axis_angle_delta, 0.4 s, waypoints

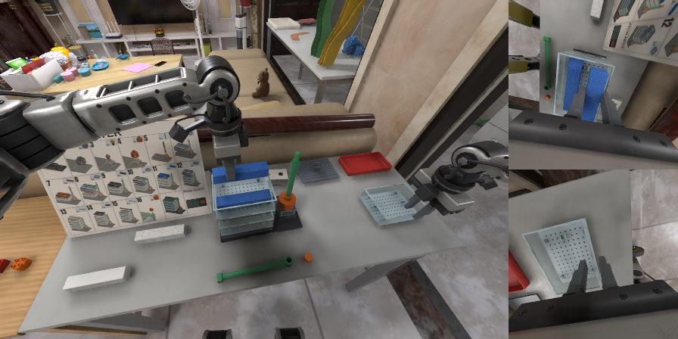R 385 -467 837, 0 0 -100, -99 -16 0, 22. L 427 48 978, 0 0 -100, 99 16 0, 28. Base. Camera 119 -2 1313, 67 -2 -74, -3 -100 0

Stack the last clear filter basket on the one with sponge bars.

right position: 0.0 0.0 -0.3; rotation: -0.02 0.41 0.91 0.4
left position: 0.0 0.1 -3.3; rotation: 0.16 -0.83 -0.54 0.7; gripper: 0.0
base: 0.0 0.0 0.0
